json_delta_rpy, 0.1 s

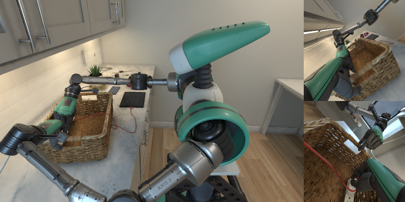R 612 5 1019, 17 10 -98, -8 99 9, 0, tips 13 41 124, 16 54 126, 6 44 70, -10 41 62, -22 40 56. L 561 131 1054, 5 -34 -94, -12 93 -34, 27, tips 15 -18 124, 15 -76 125, 7 -44 74, -10 -40 66, -21 -39 59. Base. Camera 182 604 1494, 7 -88 -47, -100 -8 1

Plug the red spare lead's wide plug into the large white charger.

{}
